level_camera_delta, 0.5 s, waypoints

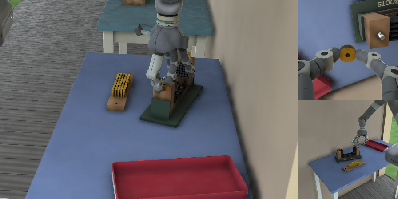R 65 573 1221, 0 100 0, 55 0 83, 25, tips 0 -26 175, 30 95 177, 0 22 177, -30 108 170. Camera 729, 2 46 89, 100 -4 0

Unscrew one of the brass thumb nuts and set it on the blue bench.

R498546478499592500485t500512496i500500500m500482493r500501499
